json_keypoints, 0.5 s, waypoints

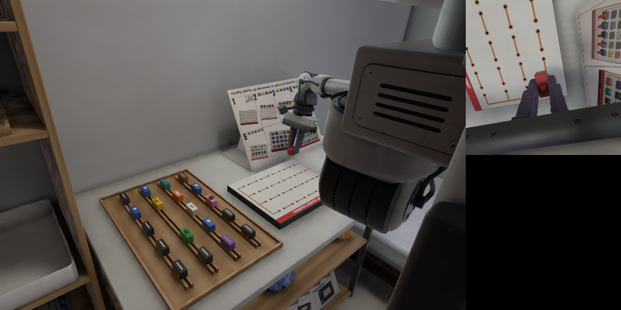R 672 -377 98, -1 20 -98, 100 2 0, 17. Base. Camera 96 345 522, 70 -56 -45, -61 -79 2
{"arm": {"points": [672.5, -400.7, 215.2, 653.3, -376.9, 97.7, 690.1, -376.3, 97.6]}, "base": [0.0, 0.0, 0.000]}

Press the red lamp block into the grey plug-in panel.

{"arm": {"points": [673.3, -412.6, 183.7, 662.6, -388.9, 66.1, 682.6, -388.8, 66.0]}, "base": [-0.1, -0.2, 0.000]}
